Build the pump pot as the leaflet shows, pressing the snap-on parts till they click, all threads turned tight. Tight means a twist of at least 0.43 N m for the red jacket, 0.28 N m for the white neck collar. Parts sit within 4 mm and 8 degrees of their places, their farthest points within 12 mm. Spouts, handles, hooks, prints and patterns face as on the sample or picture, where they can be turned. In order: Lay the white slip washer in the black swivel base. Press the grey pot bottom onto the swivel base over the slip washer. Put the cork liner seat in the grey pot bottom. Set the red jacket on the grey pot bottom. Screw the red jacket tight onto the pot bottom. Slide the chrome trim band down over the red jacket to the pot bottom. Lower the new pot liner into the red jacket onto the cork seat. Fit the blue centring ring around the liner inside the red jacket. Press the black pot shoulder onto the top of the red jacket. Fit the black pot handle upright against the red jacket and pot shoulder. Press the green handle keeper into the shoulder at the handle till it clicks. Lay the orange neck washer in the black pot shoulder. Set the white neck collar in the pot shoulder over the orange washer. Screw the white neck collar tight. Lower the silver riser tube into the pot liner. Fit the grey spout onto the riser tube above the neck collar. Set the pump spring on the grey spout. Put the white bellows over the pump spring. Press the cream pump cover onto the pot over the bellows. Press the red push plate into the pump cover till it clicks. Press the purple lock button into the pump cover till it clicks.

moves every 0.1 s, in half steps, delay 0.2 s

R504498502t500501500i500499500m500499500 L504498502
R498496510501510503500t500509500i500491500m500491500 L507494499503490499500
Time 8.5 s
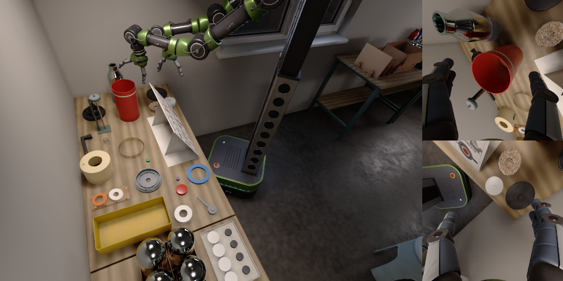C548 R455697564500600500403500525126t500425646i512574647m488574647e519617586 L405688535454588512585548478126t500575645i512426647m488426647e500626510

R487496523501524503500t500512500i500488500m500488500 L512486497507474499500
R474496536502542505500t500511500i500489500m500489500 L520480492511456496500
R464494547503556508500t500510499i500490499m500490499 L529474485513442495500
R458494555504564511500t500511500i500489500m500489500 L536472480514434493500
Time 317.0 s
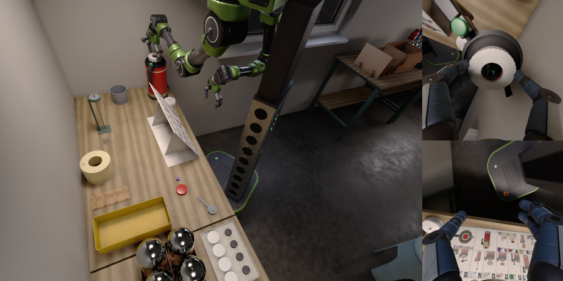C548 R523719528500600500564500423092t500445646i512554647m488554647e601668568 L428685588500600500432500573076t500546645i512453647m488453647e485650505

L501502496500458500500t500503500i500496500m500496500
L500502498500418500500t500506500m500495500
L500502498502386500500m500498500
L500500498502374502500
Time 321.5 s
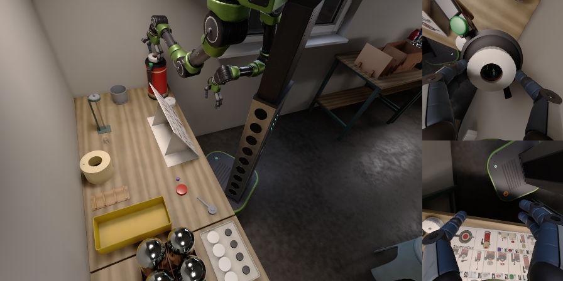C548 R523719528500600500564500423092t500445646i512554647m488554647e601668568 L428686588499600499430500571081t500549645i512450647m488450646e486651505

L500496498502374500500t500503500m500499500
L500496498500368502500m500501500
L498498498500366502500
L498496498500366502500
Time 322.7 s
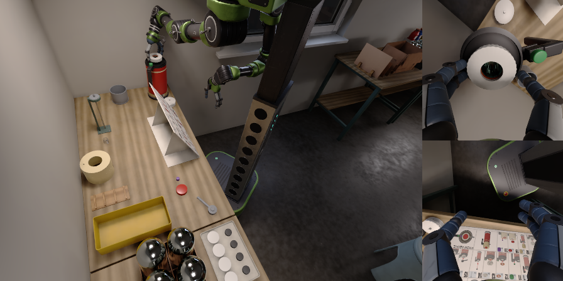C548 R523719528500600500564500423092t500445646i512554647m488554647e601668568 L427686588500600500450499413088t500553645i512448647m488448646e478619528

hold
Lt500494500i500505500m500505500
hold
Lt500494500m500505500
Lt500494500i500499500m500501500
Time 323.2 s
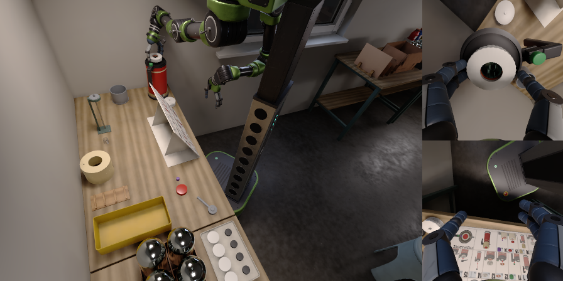C548 R523719528500600500564500423092t500445646i512554647m488554647e601668568 L427686587500600500451499413087t500552645i512448647m488449646e478618528

Lt500497500i500502500m500502500
Lt500488500i500509500m500509500
Lt500480498i500517499m500517499
Lt500476497i500520499m500520499
L500498498502510500500
L500500498502544500500t500476497i500521499m500521499
L500500498502580500500
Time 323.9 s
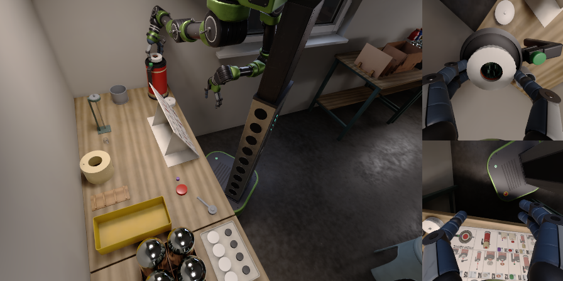C548 R523719528500600500564500423092t500445646i512554647m488554647e601668568 L427686587500600499451499413076t500545645i512452647m488452646e478618528

L502500498500608500500
L502500498500622500500
L502500498500626500500
L502502498500628500500
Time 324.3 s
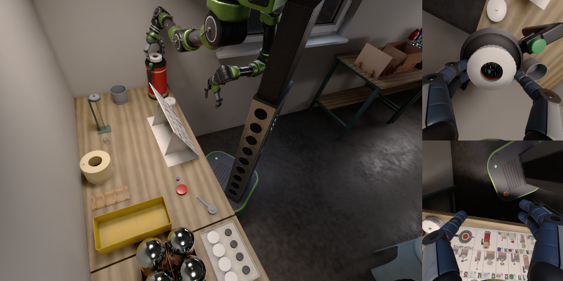C548 R523719528500600500564500423092t500445646i512554647m488554647e601668568 L427686588500600500424500435076t500546645i512452647m488453647e482630523

L502502498500628500500
L502500498502622502500
L502500498502604500500
L502500498502586500500
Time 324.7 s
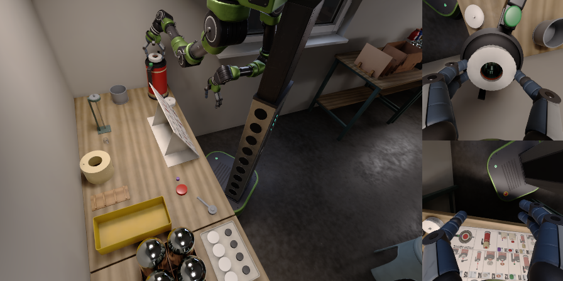C548 R523719528500600500564500423092t500445646i512554647m488554647e601668568 L428686588500600500400500500076t500546645i512452647m488453647e486644513

L500500498502572500500
L500500498500562500500
L500500498500542500500
hold
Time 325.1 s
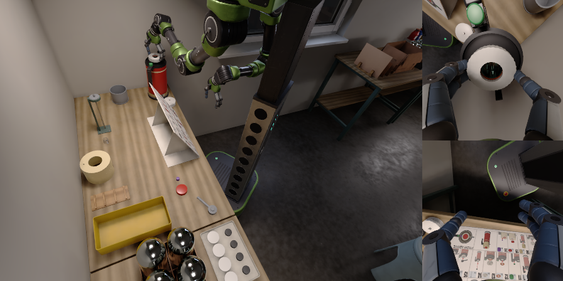C548 R523719528500600500564500423092t500445646i512554647m488554647e601668568 L428686588500600500412500547076t500545645i512452647m488453647e487649507

hold
hold
hold
Lt500483498i500514499m500514499
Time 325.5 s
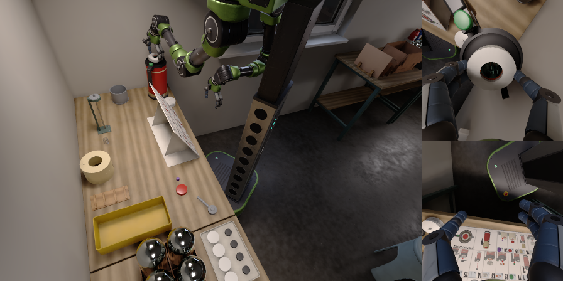C548 R523719528500600500564500423092t500445646i512554647m488554647e601668568 L428686588499600500425499566076t500545645i512452647m488453647e486650505

L503498496500500500500t500495500i500504500m500504500
Lt500501500i500499500m500499500
L503498496500494500500t500502500i500498500m500498500
L501498494500460500500t500503500i500497500m500497500
L501498492500420498500t500505500i500496500m500496500
L501496494500388498500t500506500i500496500
L501496496500374500500i500499500m500499500
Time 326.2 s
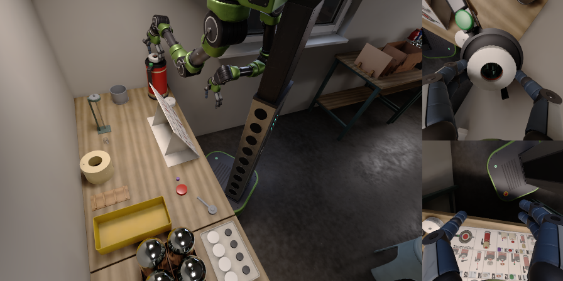C548 R523719528500600500564500423092t500445646i512554647m488554647e601668568 L428686588500600500421500561081t500548645i512450647m488450647e487650506

L500496498500370502500t500502500
L500498498500374502500
L500496498499410504500t500499500
L498496498500450502500
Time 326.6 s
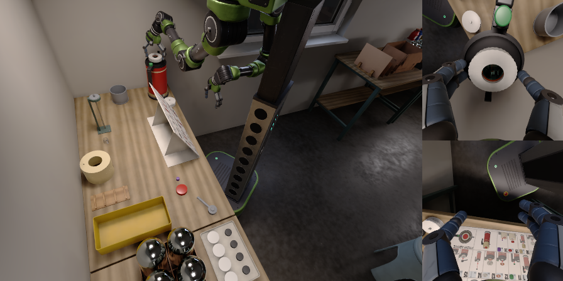C548 R523719528500600500564500423092t500445646i512554647m488554647e601668568 L428686587501600500400501500089t500554645i512447647m488448647e486644512

L499496496500480502500
L501498496
hold
hold
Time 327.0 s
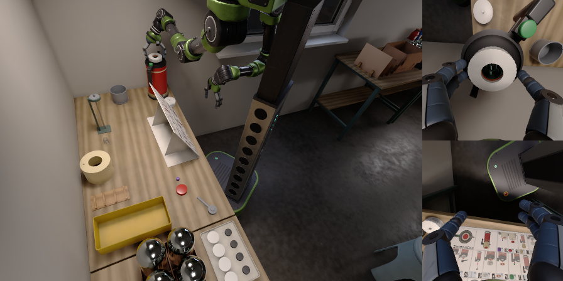C548 R523719528500600500564500423092t500445646i512554647m488554647e601668568 L428686587500600500408500461088t500553645i512447647m488448647e485638518

hold
Lt500494500i500505500m500505500
hold
Lt500494500m500505500
Lt500494500i500505500m500505500
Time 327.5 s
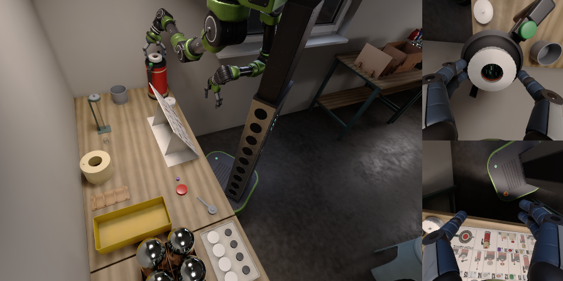C548 R523719528500600500564500423092t500445646i512554647m488554647e601668568 L428686587500600500408500461087t500552645i512448647m488448647e485638518

Lt500499500i500505500m500501500
Lt500496500i500502500m500503500
Lt500487500i500509500m500510500
Lt500477497i500515499m500517499
L501500496500506500500t500475497i500518499m500519499
L500502498500518500500t500475496i500519498m500520498
L502502498500528500500i500520498
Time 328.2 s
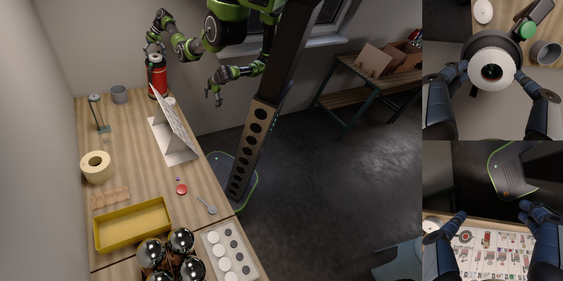C548 R523719528500600500564500423092t500445646i512554647m488554647e601668568 L428686587499600500408500461076t500546645i512453647m488453647e485638518

L502502498500534500500
L503502496500532498500
hold
hold
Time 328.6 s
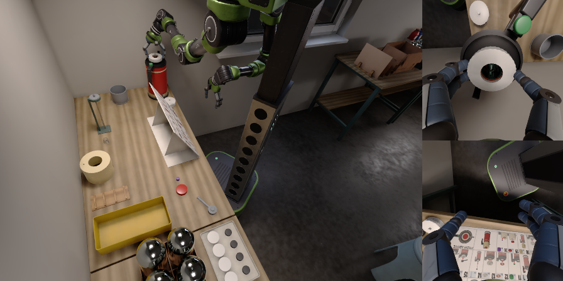C548 R523719528500600500564500423092t500445646i512554647m488554647e601668568 L428686587499600500403499474075t500545645i512453646m488453646e486640517

hold
L503502496500504500500
hold
Lt500482498i500515499m500515499
L503500496500500500500t500494500i500505500m500505500
L503498496t500501500i500499500m500499500
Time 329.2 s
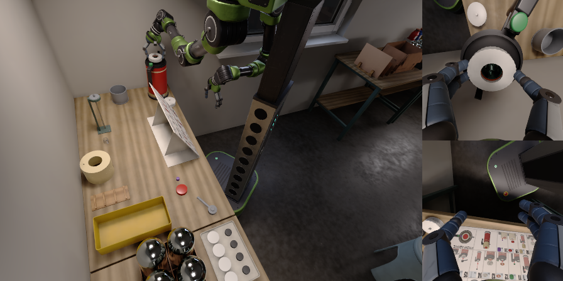C548 R523719528500600500564500423092t500445646i512554647m488554647e601668568 L428686587499600500402499480075t500545645i512453646m488453646e486641515

Lt500502500i500498500m500498500
L500494498t500502500i500496500m500496500
L501478496t500503500i500496500m500496500
L500460498t500506500i500496500m500495500
L501450496i500498500m500498500
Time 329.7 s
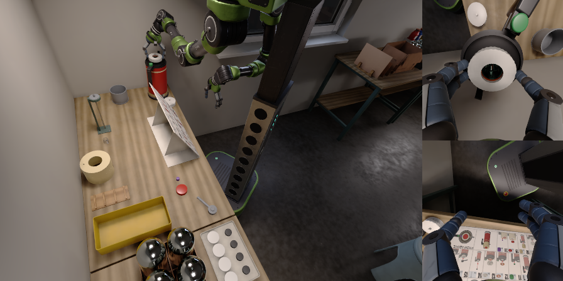C548 R523719528500600500564500423092t500445646i512554647m488554647e601668568 L428686587499600500402499479080t500549645i512451646m488451646e486642515

L500452498t500503500
L501466496t500500501m500501500
hold
hold
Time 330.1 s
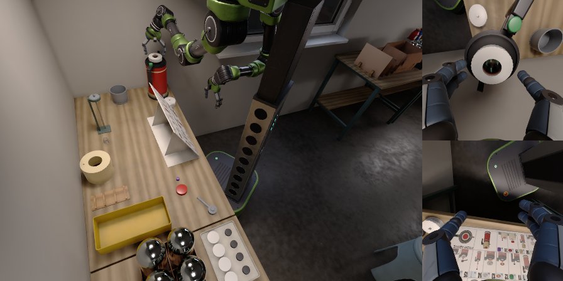C548 R523719528500600500564500423092t500445646i512554647m488554647e601668568 L428680587499600500402499480089t500554645i512448647m488447646e486641516

hold
hold
hold
R500490498e500492498 L502490498e498488502
R500476498e500476498 L500474498e498474502
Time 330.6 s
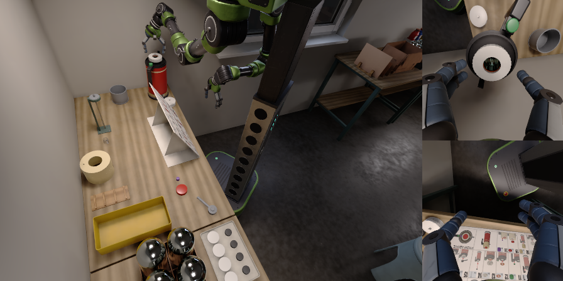C548 R523719528500600500564500423092t500445646i512554647m488554647e601668568 L428678587499600500402499480088t500553646i512448647m488448646e485640516

R501456496e500460498 L500456498e498456502
R501442496e498450498 L501440496e498446502
R501434496e498446498 L503434496e498442502
R500436498e500446498 L503434496e498442502
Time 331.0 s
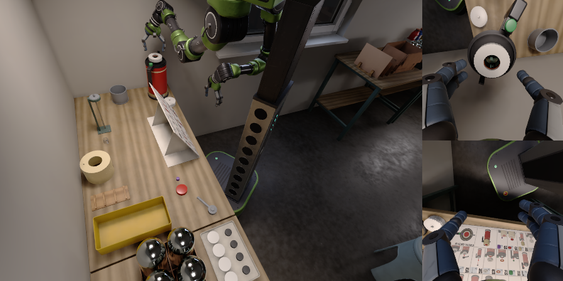C548 R523714528500600500564500423092t500445646i512554647m488554647e601665568 L428673587499600500402499480088t500553646i512448647m488448646e485637516

R500442498e500446498 L502442498e498442502
R502444498e500446500 L500442498e498442502
R502446498e500446500 L500444498e498444502
R502446498e500446500 L501446496e498444500
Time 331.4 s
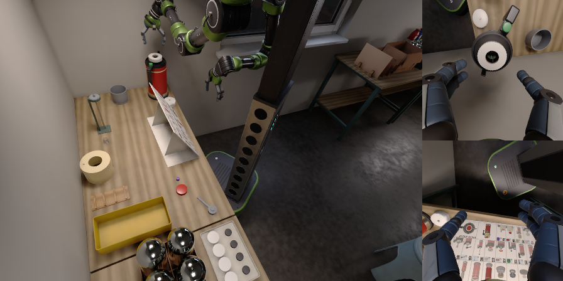C548 R522704528500600500564500423092t500445646i512554647m488554647e601656568 L428663587499600500402499480088t500553646i512448647m488448646e485628517

R500456498e500446498 L501454496e500446498
R501470496e500456498 L501470496e500458498
hold
hold
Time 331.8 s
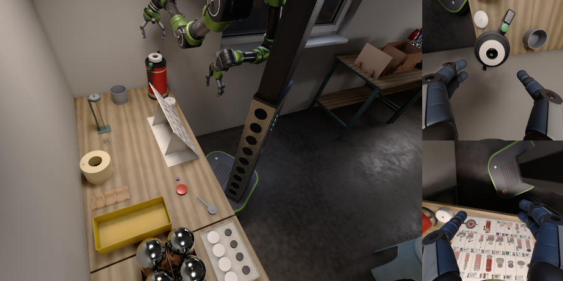C548 R523696528500600500564500423092t500445646i512554647m488554647e601647568 L428655587499600500402499480088t500553646i512448647m488448646e485619517

hold
hold
L480504472500498498500t500495500i500506500m500506500
L458514446498496498500t500489500i500512500m500513500
L435526416499496496500t500489500i500512500
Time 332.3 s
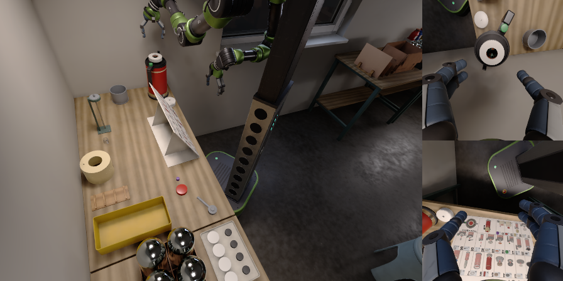C548 R523695528500600500564500423092t500445646i512554647m488554647e601644568 L428654587499600500402499480088t500553646i512448647m488448646e485616516

L421532400497496495500t500489500i500512500m500512500
L415536389t500488500i500512500m500512500
L414536384496498497500t500488500i500512500m500512500
L416536383498498498500t500488500i500512500m500512500
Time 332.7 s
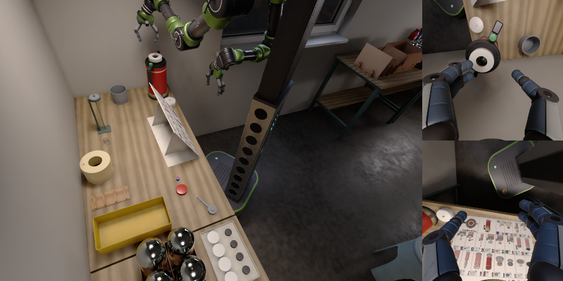C548 R523695528500600500564500423092t500445646i512554647m488554647e601644568 L419657577501600499402501478065t500542646i512459647m488460646e482620510

L416536383498498498500t500487500i500512500m500512500
L418534381498498498500t500488500i500512500m500512500
L419534379t500496499i500503500m500503500
L421534377498498500500t500489496i500508498m500508498
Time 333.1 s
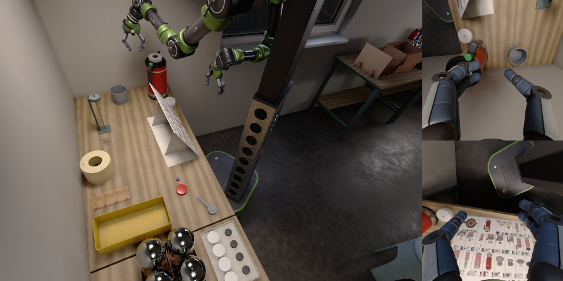C548 R523695528500600500564500423092t500445646i512554647m488554647e601644568 L405664558503600498403503477038t500528646i512473647m488473647e477625500

L423534378t500497500i500501500m500501500
L425532376t500490497i500507498m500507498
L426532374500498502500t500502502i500501501m500500501
L428532374502498502500t500496499i500505499m500504499
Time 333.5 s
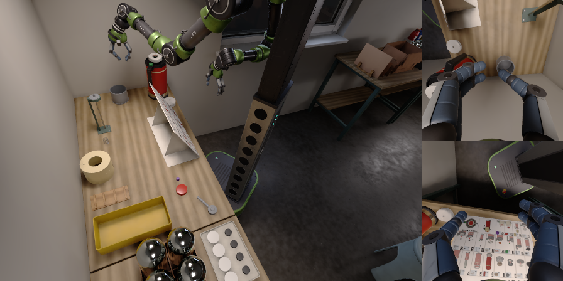C548 R522695528500600500564500423092t500445646i512554647m488554647e601644568 L391669539504600497403504476019t500517644i512481646m488481646e472628491

L430532373t500504502i500499501m500499501
L432534373502500502500t500503501m500499501
L434536373503500505500
L441538381
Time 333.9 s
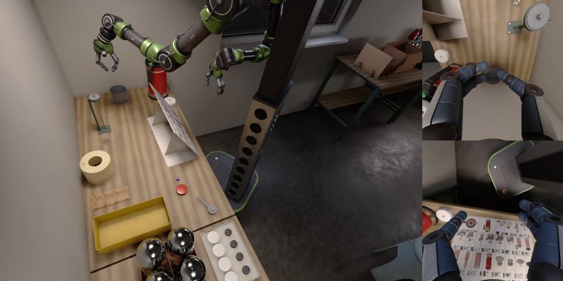C548 R522695528500600500564500423092t500445646i512554647m488554647e601644568 L379675518504600497403503475014t500515644i512484646m488484646e468629482

L447540390503500507500
L462540413
L474538437503500505500
L488526464
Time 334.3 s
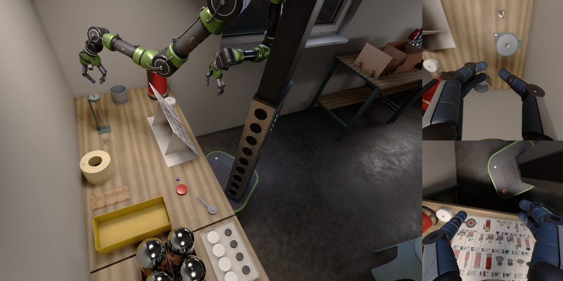C548 R522695528500600500564500423092t500445646i512554647m488554647e601644568 L368682498502600499403502475019t500519645i512482646m488482647e465630473

L495512483
hold
hold
hold
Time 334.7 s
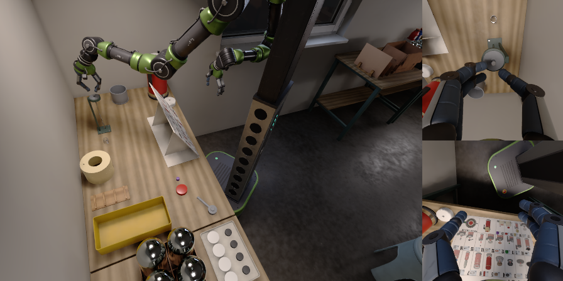C548 R522695528500600500564500423092t500445646i512554647m488554647e601644568 L365687490501600501403501475020t500519645i512482646m488482647e464630469

hold
hold
L504498501
hold
L504496503
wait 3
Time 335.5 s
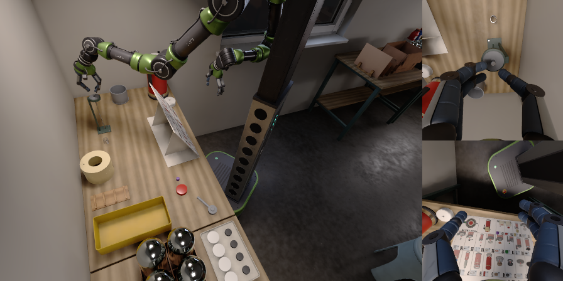C548 R522695528500600500564500423092t500445646i512554647m488554647e601644568 L365687490500600500403501475020t500519645i512482646m488482647e464630469

hold
L502518500
L502538502
L502548502
L502542500
L502528500
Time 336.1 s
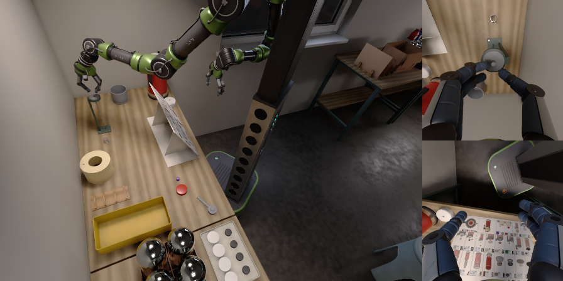C548 R522695528500600500564500423092t500445646i512554647m488554647e601644568 L365689491501600500403501475020t500519645i512482646m488482647e464630469

hold
hold
hold
hold
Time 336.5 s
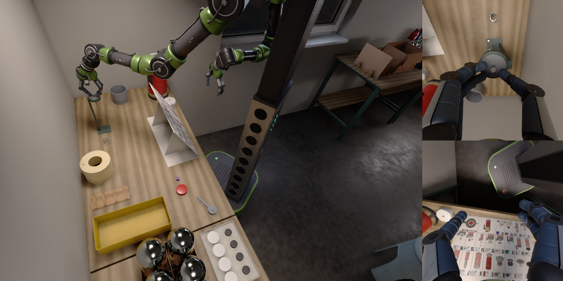C548 R522695528500600500564500423092t500445646i512554647m488554647e601644568 L364695491500600500403501475019t500519645i512482646m488482647e464630470

Lt500495500i500505500m500505500
hold
L504498499m500505500
Lt500495500i500505500m500505500
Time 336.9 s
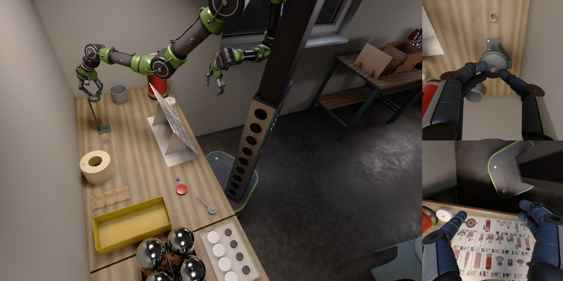C548 R522695528500600500564500423092t500445646i512554647m488554647e601644568 L364695491500600500403500475016t500517645i512484647m488484647e464630470

Lt500495500i500505500m500505500
Lm500505500
Lt500495500i500505500m500506500
L502500500t500501500i500500499m500506500
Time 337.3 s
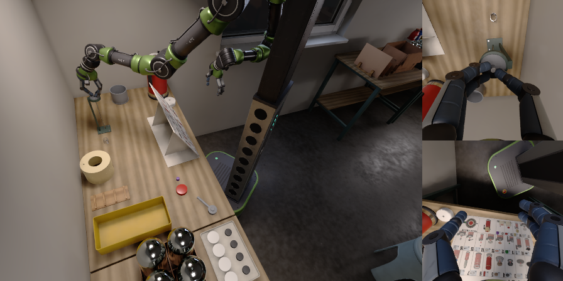C548 R522695528500600500564500423092t500445646i512554647m488554647e601644568 L365695491500600500403500475005t500512645i512489647m488489647e464630470

Lt500496499i500503499m500502499
L502498500t500491496i500508497m500505497
Lt500486493i500512495m500508495
Lt500486493i500512495
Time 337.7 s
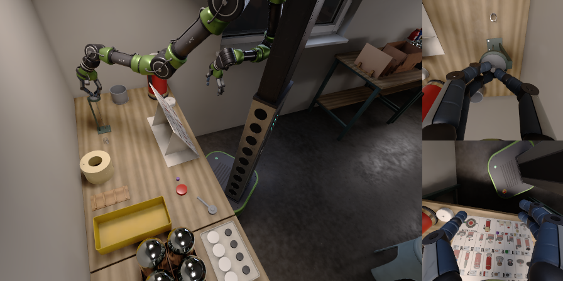C548 R522695528500600500564500423092t500445646i512554647m488554647e601644568 L365695491500600500403500475001t500511646i512489647m488495646e464630470

Li500513494m500506497
Li500514494
hold
hold
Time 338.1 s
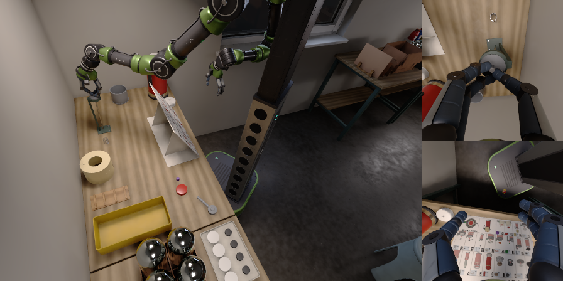C548 R522695528500600500564500423092t500445646i512554647m488554647e601644568 L364695491501600500403501475000t500508644i512490647m488499643e464630470

L502476500
L504454501
L502424500
L504406499
L502384498
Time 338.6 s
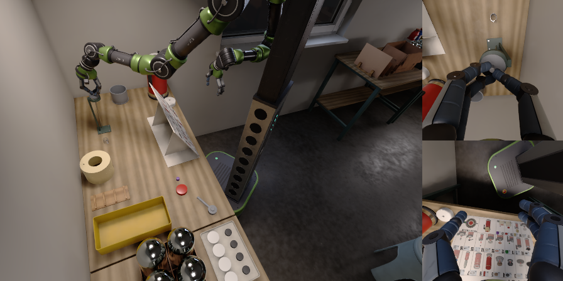C548 R522695528500600500564500423092t500445646i512554647m488554647e601644568 L364692491500600500403501475000t500508644i512490647m488500643e464630470

L502370498
L502358500
L504354501
L504354501
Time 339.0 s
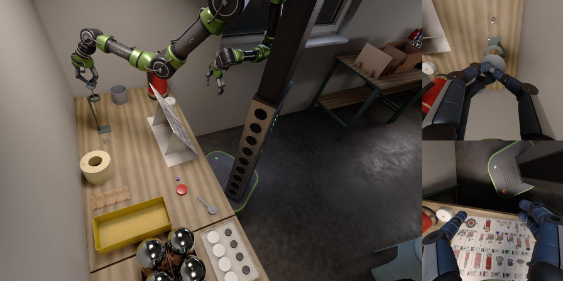C548 R522695528500600500564500423092t500445646i512554647m488554647e601644568 L365675491500600501403500475000t500508644i512490647m488500643e464630470

L504354501
L504362499
L504370501
L507390507500502500500
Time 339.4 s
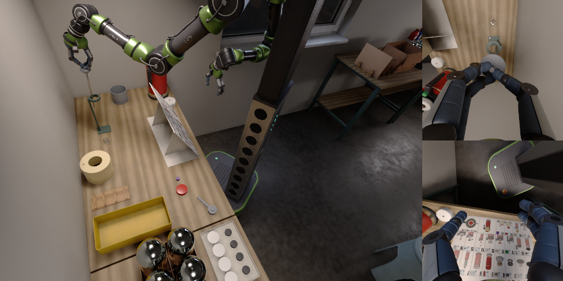C548 R522695528500600500564500423092t500445646i512554647m488554647e601644568 L365651491500600501403500475000t500508644i512490647m488500643e459626471

L513408518500504500500
L526430541500506500500
L540444565500508500500t500489495i500515493
L554460592500510500500
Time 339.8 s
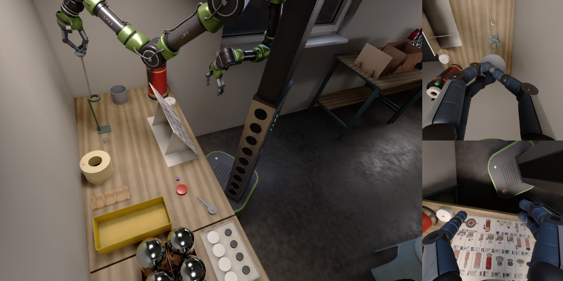C548 R522695528500600500564500423092t500445646i512554647m488554647e601644568 L365634491500600501403500475000t500508644i512490647m488500643e454620473

L565468608500512500500
L571474619500512500500
L575478622500514500500
L577480622500514500500
